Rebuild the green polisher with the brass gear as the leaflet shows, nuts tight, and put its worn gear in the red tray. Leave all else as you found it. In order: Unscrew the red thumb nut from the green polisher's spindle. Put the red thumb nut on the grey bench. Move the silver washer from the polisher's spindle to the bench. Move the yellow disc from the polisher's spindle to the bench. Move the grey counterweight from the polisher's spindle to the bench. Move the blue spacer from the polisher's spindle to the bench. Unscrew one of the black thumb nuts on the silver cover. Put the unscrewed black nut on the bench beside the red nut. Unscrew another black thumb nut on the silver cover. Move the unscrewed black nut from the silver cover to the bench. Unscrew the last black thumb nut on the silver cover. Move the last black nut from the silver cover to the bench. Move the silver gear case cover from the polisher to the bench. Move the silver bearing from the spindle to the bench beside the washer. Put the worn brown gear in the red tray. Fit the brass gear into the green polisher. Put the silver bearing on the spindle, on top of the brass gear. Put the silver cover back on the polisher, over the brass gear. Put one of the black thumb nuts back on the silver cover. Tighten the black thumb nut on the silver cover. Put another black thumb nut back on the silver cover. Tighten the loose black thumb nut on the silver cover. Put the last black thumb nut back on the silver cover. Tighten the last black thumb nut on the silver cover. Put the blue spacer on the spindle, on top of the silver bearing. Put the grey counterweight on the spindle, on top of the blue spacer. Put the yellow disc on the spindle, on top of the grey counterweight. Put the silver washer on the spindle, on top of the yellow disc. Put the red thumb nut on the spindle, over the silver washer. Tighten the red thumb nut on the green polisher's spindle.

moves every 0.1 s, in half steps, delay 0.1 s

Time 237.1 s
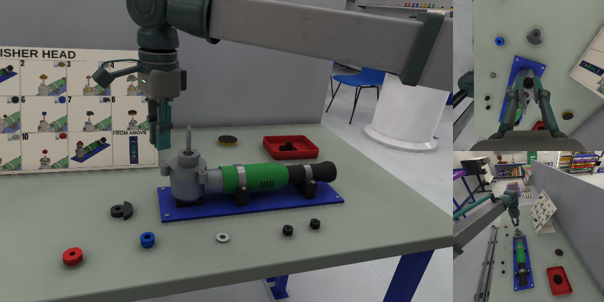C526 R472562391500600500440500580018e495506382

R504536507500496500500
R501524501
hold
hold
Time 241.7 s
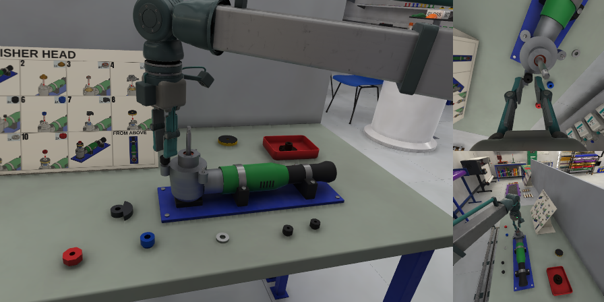C526 R473565392500600500576500435023e496509382

R500498500500346500500
R500500500500346500500
R500500500500346500500
R500500500500346500500
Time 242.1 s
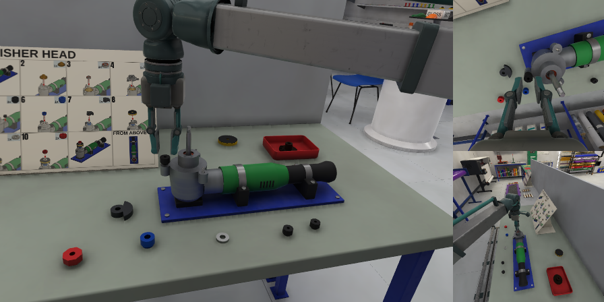C526 R473565392500600500599500514023e496509383

R500500500500346500500
R500500500500348500500
R500500500500348500500
R500500500500346500500
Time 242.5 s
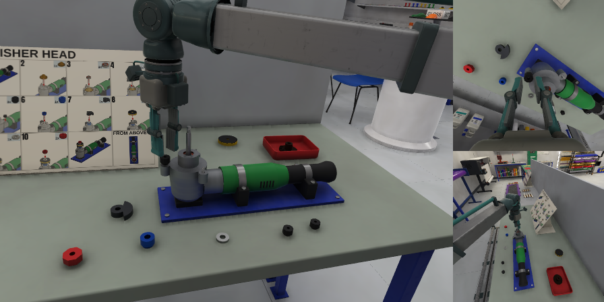C526 R473565392500600500547500588023e496509383

R500502500500346500500
R500516500500342500500
R500530500501348501500
R500534500501378501500
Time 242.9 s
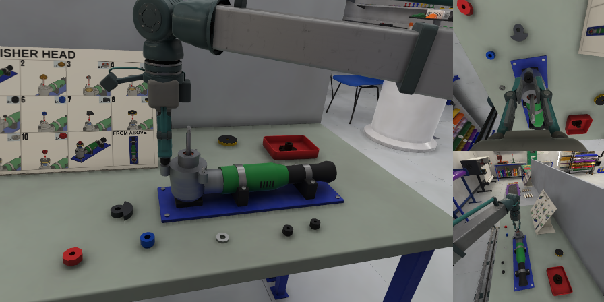C526 R473566392500600500474500597023e496509383

R500526500500418500492
R500516500500456500500
hold
hold
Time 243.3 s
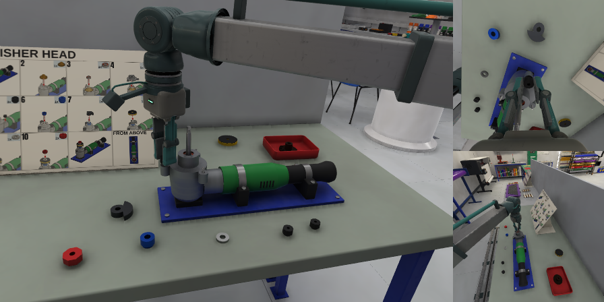C526 R473570392500600500434500575018e496513383

R500502500500506500500
R500502500500548500500
R500502500500596500496
R500502500500634500500
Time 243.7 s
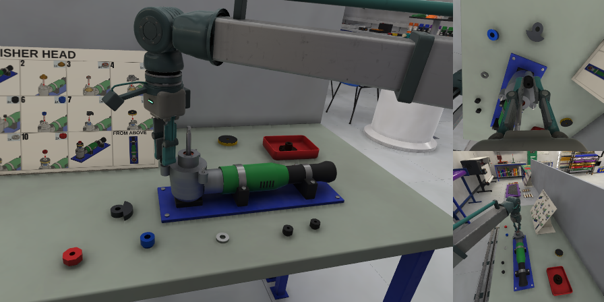C526 R473570392500600500442500581018e496513383

R500502500500652500500
R500502500500656500500
R500502500500658500500
R500502500500658500500
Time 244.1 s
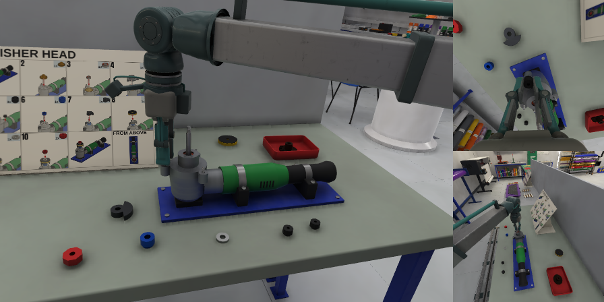C526 R473570392500600500519500598018e496513382

R500502500499658501500
R500502500499658501500
R500502500499658501500
R500502500499660501500
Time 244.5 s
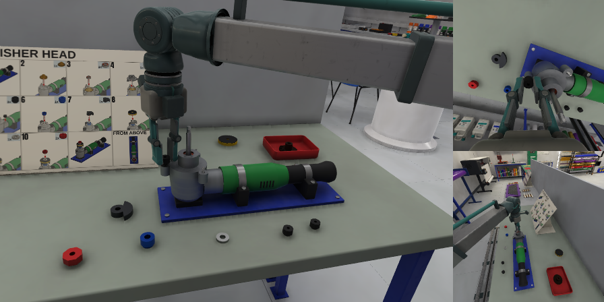C526 R473570392500600500592500540018e496513382

R500502500499660501500
R500502500500660500500
R500502500500658500500
R500502500500658500500
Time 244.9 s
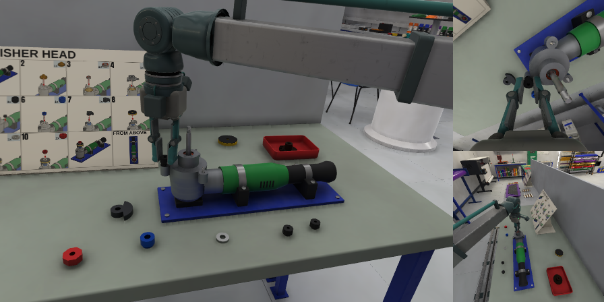C526 R473570392500600500590500455018e496513382

R500502500499658501500
R500502500499658501500
R500502500500652500500
R500502500500616500500
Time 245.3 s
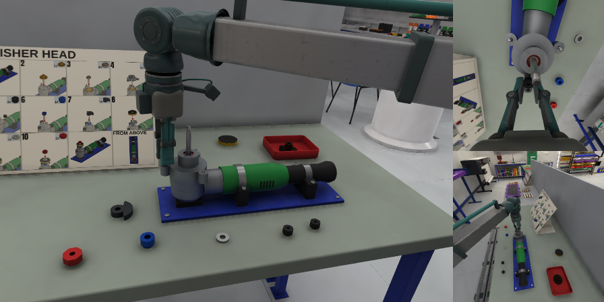C526 R473570392500600500525500403018e496513383

R500502500500572500510
R500502500500534500505
hold
hold
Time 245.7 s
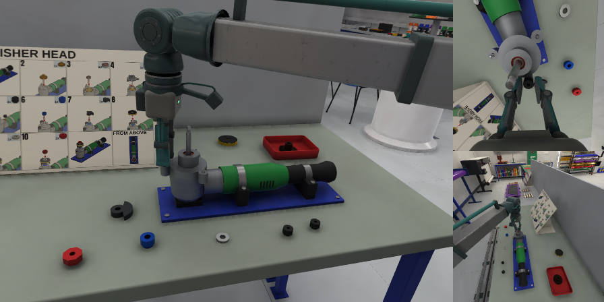C526 R473570392500600500494500400024e496514382

hold
hold
R500488500500450500500
R500478500500400500500
R500470500500358500500
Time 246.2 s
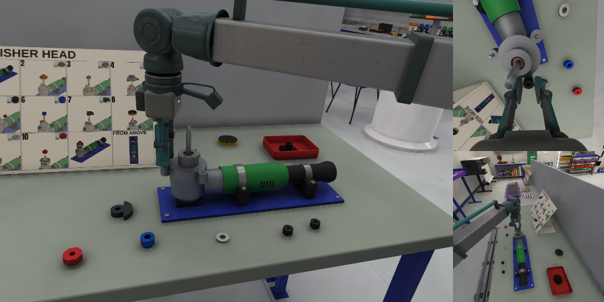C526 R473570392500600500497500400023e496513382

R500470500500344500500
R500480500500342500500
R500488500500342500500
R500496500500344500500
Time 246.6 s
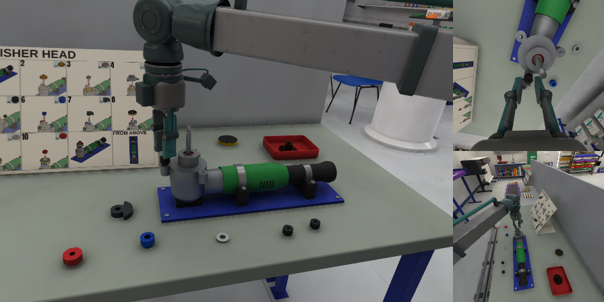C526 R473565392500600500569500428023e496509383

R500498500500346500500
R500500500500346500500
R500500500500346500500
R500500500500346500500
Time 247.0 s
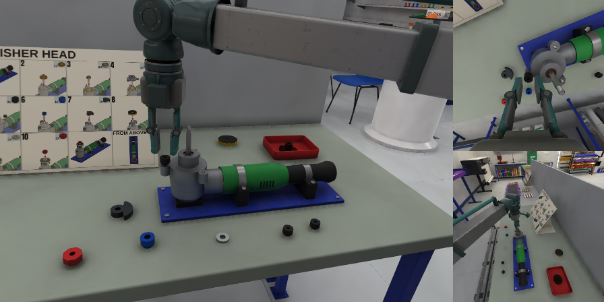C526 R473565392500600500600500505023e496509383

R500500500500346500500
R500500500500346500500
R500500500500346500500
R500500500500346500500
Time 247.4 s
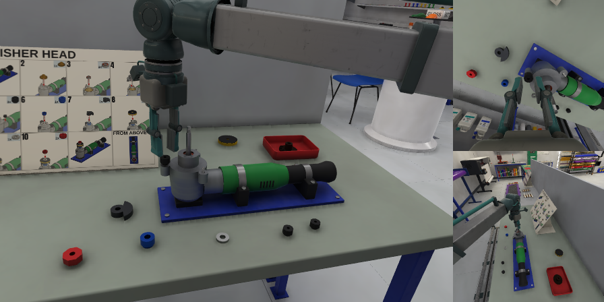C526 R473565392500600500563500578023e496509383

R500502500500346500500
R500516500501342501500
R500530500501346501500
R500534500501378501500
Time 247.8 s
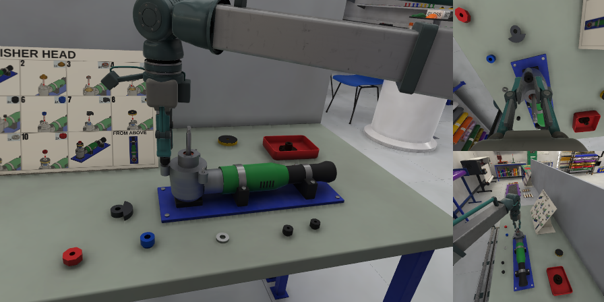C526 R473565392500600500484500599023e496509383

R499526499500418500492
R499516499500456500500
hold
R500502500
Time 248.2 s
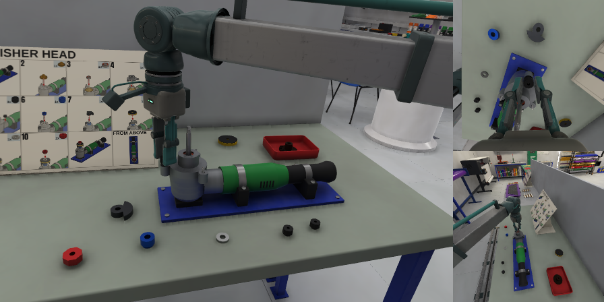C526 R473570392500600500434500575021e496513383

R500502500500506500500
R500502500500548500500
R500502500500596500496
R500502500500634500500
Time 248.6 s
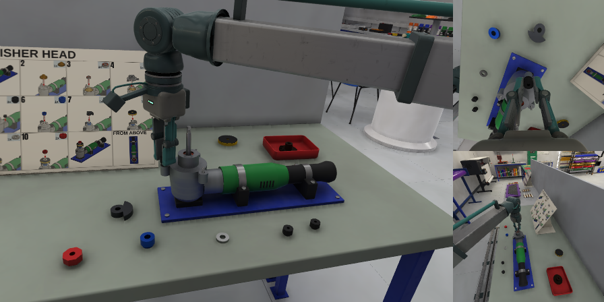C526 R472570392499600500436500577018e496514383

R500502500499652499500
R500502500499656499500
R500502500499658499500
R500502500500658500500
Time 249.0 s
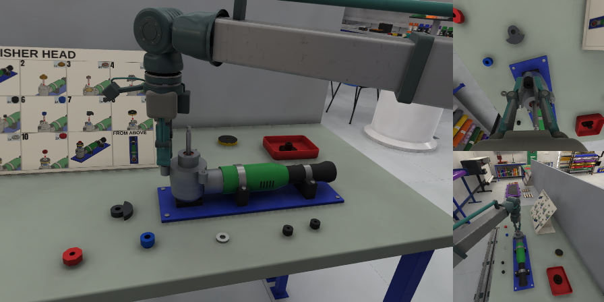C526 R472570392500600500507500600018e496514383

R501502499500660500500
R501502499500660500500
R501502499500660500500
R501502499500660500500
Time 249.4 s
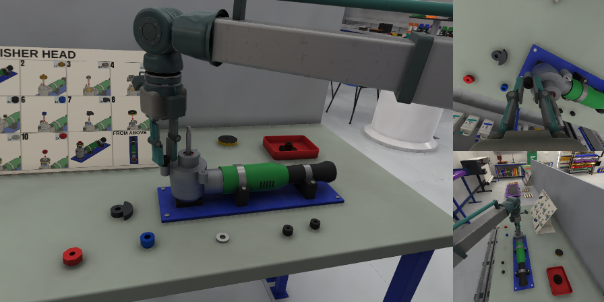C526 R473570392500600500586500550018e496514383

R499502499499660501500
R499502499499658501500
R499502499499658501500
R499502499499658501500
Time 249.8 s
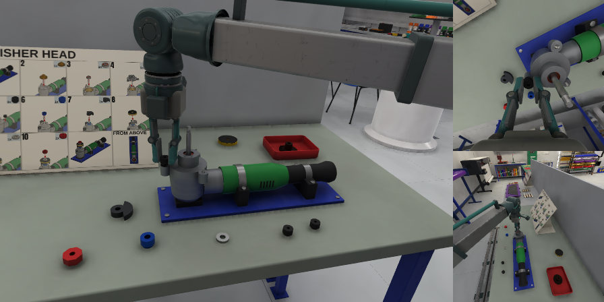C526 R473570392500600500594500466018e496514383

R499502499500660500500
R499502499500660500500
R499502499500652500500
R499502499500616500500
